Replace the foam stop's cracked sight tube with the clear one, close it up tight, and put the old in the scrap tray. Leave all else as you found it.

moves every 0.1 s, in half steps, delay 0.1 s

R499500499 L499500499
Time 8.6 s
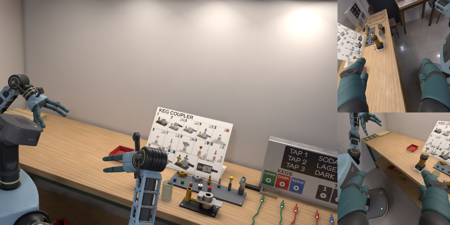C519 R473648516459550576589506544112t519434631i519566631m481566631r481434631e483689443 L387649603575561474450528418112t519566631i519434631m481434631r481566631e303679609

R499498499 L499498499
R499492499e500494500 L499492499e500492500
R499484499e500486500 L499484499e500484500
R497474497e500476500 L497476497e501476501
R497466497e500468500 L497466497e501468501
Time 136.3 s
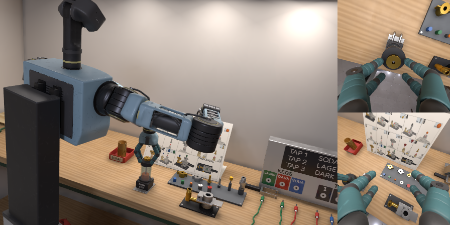C519 R544654600495577564600500507072t519456631i519544631m481544631r481456631e531603490 L490684600500600500599500489041t518529631i519471631m481473631r481527631e423611632

L502500499500462500500
L507498500500432500500
L511498502500404500500
L515498507500376500500e511506487
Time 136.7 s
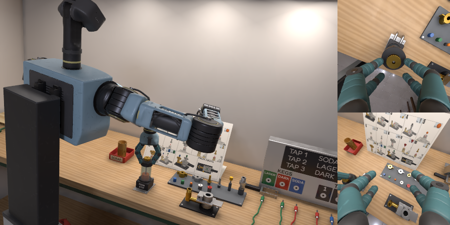C519 R544654600495577564600500507072t519456631i519544631m481544631r481456631e531603490 L491684600500600500599500510041t518528631i519471631m481472631r481528631e423611632

L515500511500358500500e511506487
L515498514502348499500
L513498518502342499500
L508498521502340499500
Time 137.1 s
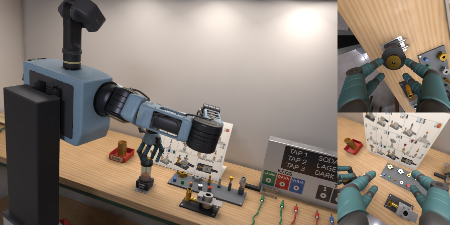C519 R544654600495577564600500507072t519456631i519544631m481544631r481456631e531604490 L494684602500600500567500574041t518528631i519471631m481472631r481528631e425612630

L504500522500340500500
L499500526499340498500e492512503
L493500525500340500500e494506505
L489498523502340499500
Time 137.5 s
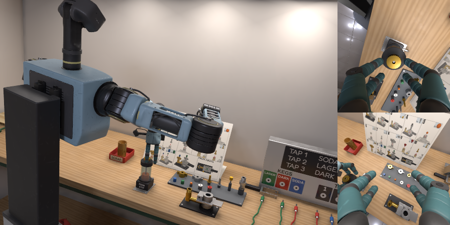C519 R544654600495577564600500507072t519456631i519544631m481544631r481456631e531604490 L495684605500600500490500600041t518528631i519471631m481472631r481528631e424615630

L484498519502340499500
L480498517502340499500
L475500513500340500500
L474500509500340500500e479516513
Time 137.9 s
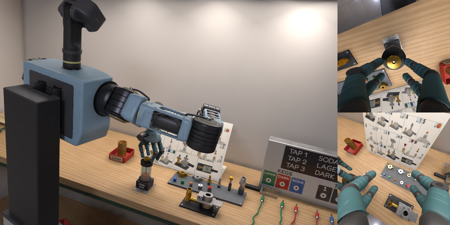C519 R544654600495577564600500507072t519456631i519544631m481544631r481456631e531603490 L493684608500600500419500559041t518528631i519471631m481472631r481528631e422616632

L472500506500338500500e479516513
L474498499500338500500e480516510
L474498495500338500500e480520507
L475498489500340500500e482524503
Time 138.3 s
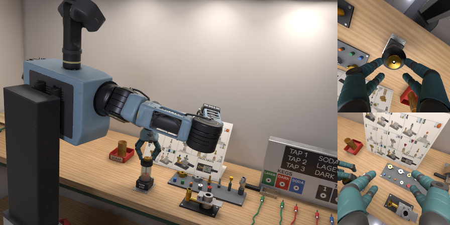C519 R544654600495577564600500507072t519456631i519544631m481544631r481456631e531603490 L489684609499600500405499469041t518528631i519471631m481472631r481528631e418619634

L477498485502340499500e486524501
L480500480502340499500
L485500476502340499500
L489500475500342500500
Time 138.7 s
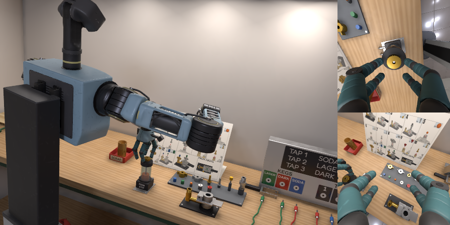C519 R544654600495577564600500507072t519456631i519544631m481544631r481456631e531603490 L487684607500600500450500413041t518528631i519471631m481472631r481528631e416622634

L495498476500348500500t501494500i500506500m500506500r500494500
L497498480500366500500t501496499i500506499m500505499r500495499e501524482
L500500483502392499500t500483495i500525492m500525492r500475492e504516485
L499500488502428499500t500495500i500505500m500504500r500496500
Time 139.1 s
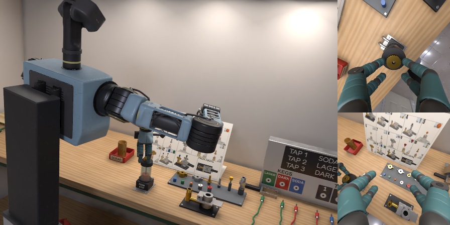C519 R544654600495577564600500507072t519456631i519544631m481544631r481456631e531603490 L486684603500600500525500403032t519524631i519476631m481476631r481524631e415627632

Lt500500501i500498501m500502501r500498501
L498498497t500495499i500510498m500504500r500496500
Lt500479491i500533484m500528486r500472486
Lt500466480i500548465m500544466r500456466
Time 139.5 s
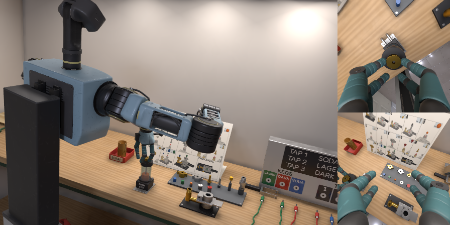C519 R544654600495577564600500507072t519456631i519544631m481544631r481456631e531603490 L487684602500600500547500412025t519521630i519479631m481485629r481515629e415629631

Lt500466479i500549461m500539466r500461466
Lt500466481i500548464m500533473r500467473
Lt500469483i500546467m500530476r500470476
L496498501499502498500t500470485i500545469m500529478r500471478
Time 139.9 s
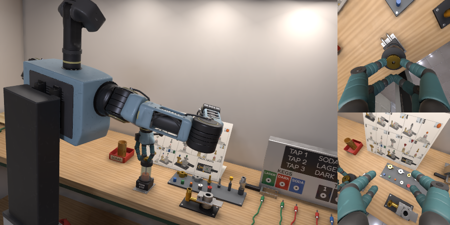C519 R544654600495577564600500507072t519456631i519544631m481544631r481456631e531603490 L487685602500600500547501412022t519518629i519481630m481495625r481504625e415629630

L495498504499518498500t500471485i500544470m500528479r500472479
L495498506499538498500t500472486i500543472m500527480r500473480
L493498510500566500500i500542473m500527481r500473481
L493498515500594500500m500526481r500474481
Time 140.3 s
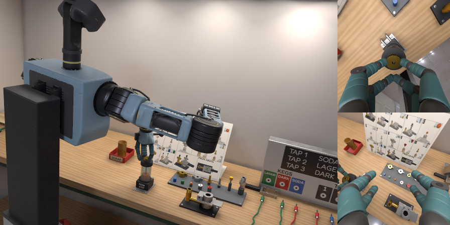C519 R544654600495577564600500507072t519456631i519544631m481544631r481456631e531603490 L486685603500600500538500407022t519519629i519481630m481495626r481505626e415628631

L496498518500618500500t500473487i500541474m500526482r500474482
L498498521500636500500m500525482r500475482e505470516
L504498522500648500500t500474488i500540475m500525483e508466514
L508498521500652500500i500540476r500476483e510466510
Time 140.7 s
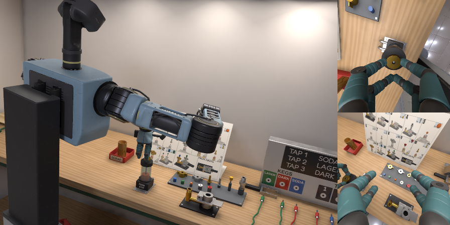C519 R544654600495577564600500507072t519456631i519544631m481544631r481456631e531604490 L486685605500600500478500402022t519519629i519480630m481495626r481505626e415626633

L511498519498654501500e514470505
L516498515498656501500e517470500
L518498511498656501500i500539477m500524484r500476484
L520498507500656500500t500475488m500523484r500477484
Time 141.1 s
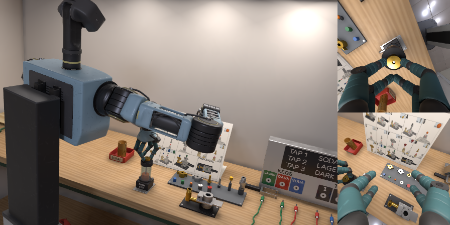C519 R544654600495577564600500507072t519456631i519544631m481544631r481456631e531604490 L488685608500600500414500448022t519519630i519481630m481495626r481505626e416621634

L521498502500656500500t500475489i500538478m500523485r500477485
L520498497500656500500
L521498492500656500500
L519498489500654500500r500478485e523482483
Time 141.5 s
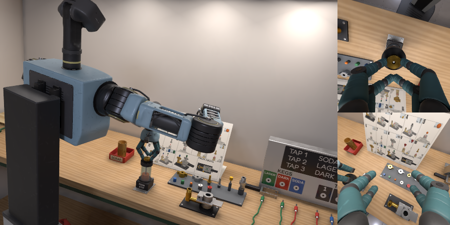C519 R544654600496577564600500507072t519456631i519544631m481544631r481456631e531603490 L492685609500600500404500527022t519519630i519481630m481495626r481505626e420618633

L515498484500654500500e523482483
L510498480500654500500t500476490i500536480m500522486r500479486e521482485
L506498478500654500500e518486487
L503498478500648500500m500521487r500479487e516486488
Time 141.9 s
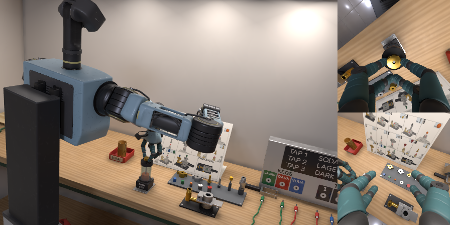C519 R544654600495577564600500507072t519456631i519544631m481544631r481456631e531603490 L495685607500600500453500588022t519520630i519481630m481495626r481505626e423615631

L500498480500630500500t499477490i500535481m500520487r500480487
L495498484500606500500
L495498489500570500500i501534482m500520488
Lm500519488r500481488
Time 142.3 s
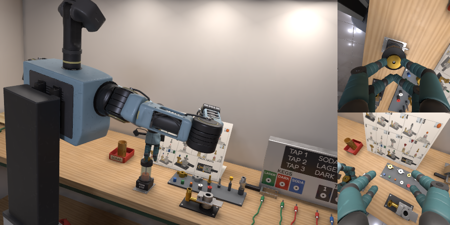C519 R544654600495577564600500507072t519456631i519544631m481544631r481456631e531603490 L495685604500600500517500598022t519520630i519481630m481495626r481505626e425613630

hold
L497498500
hold
hold
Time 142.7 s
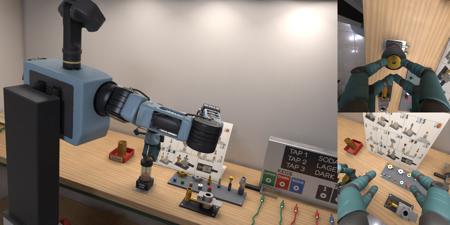C519 R544654600495577564600500507072t519456631i519544631m481544631r481456631e531603490 L495685603500600500528500596023t519519630i519481630m481495626r481505626e425613630

L496498498500510500500t500478491
L496498495500524500500
L495498494500542500500
L494498492500558500500
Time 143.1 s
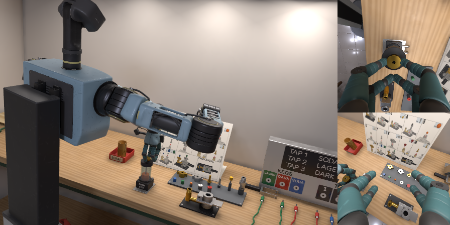C519 R544654600495577564600500507072t519456631i519544631m481544631r481456631e531603490 L495685603500600500534500594023t519520630i519481630m481495626r481505626e425613629

L490498490500574500500
L489498488500584500500
L487498489500590500500
L486498491500592500500
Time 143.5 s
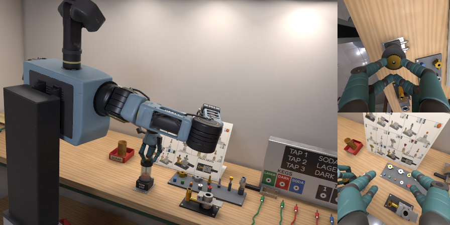C519 R544654600495577564600500507072t519456631i519544631m481544631r481456631e531603490 L494685601500600500566500575023t519519630i519481630m481495626r481505626e425613630

L484498492500594500500e499488506
L482498493500594500500
L484498495500594500500
L483498497500590500500
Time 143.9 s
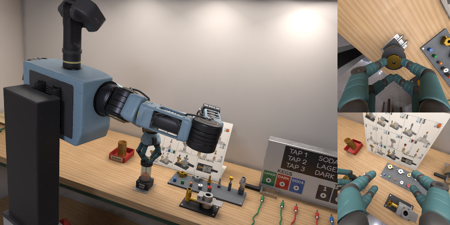C519 R544654600495577564600500507072t519456631i519544631m481544631r481456631e531603490 L492685600500600500595500530023t519520630i519480631m481495626r481505626e424612631

L485498496500580500500
L488498494500566500500t499479491i501533482m500518489r500482489
L491498492500544500500i501532483
Lt499480492i501532484m500517490r500483490
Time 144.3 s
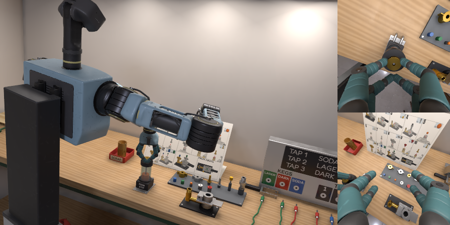C519 R544654600495577564600500507072t519456631i519544631m481544631r481456631e531603490 L491685601500600501600500496022t519519630i519481630m481495626r481505626e423611632

Li501532483
Li501532483
Li501532483
Li501532483
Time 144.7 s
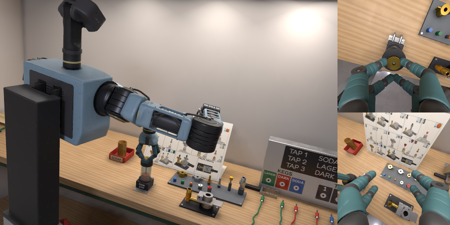C519 R544654600495577564600500507072t519456631i519544631m481544631r481456631e531603490 L490685601500600501599500489022t519519630i519481631m481495626r481505626e423611632

Lt499485495i501525489m500513493r500487493
Lt500495498i500509497m500504498r500496498
Lt500501500i500499500m500499500r500501500
Lt500503500i500497500m500497500r500503500
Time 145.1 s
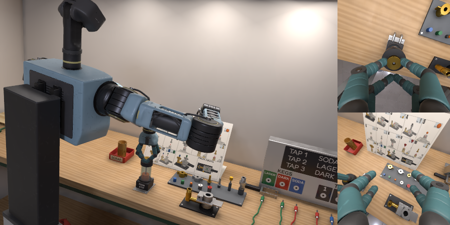C519 R544654600495577564600500507072t519456631i519544631m481544631r481456631e531603489 L490685601500600501599500489024t519520630i519480631m481494627r481506627e423611632

Lt500505500i500495500m500495500r500505500
Lt499513501i500488500m500482503r500519503
Lt499511501m500480504r500520504
Lt499505500i500494500m500482503r500518503
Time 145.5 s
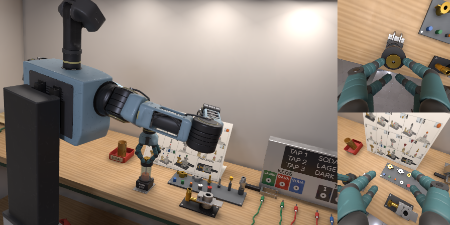C519 R544654600495577564600500507072t519456631i519544631m481544631r481456631e531603490 L490685600500600500599500489044t519531631i519470631m481481629r481519629e423611632

Lm500489502r500511502
Lt500499500m500494501
hold
Lr500502500
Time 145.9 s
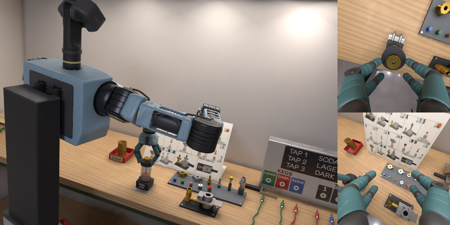C519 R544654600495577564600500507072t519456631i519544631m481544631r481456631e531603490 L490685600500600500599500489047t518531631i519468631m481471631r481529631e423611632

hold
Lm500499500
hold
hold
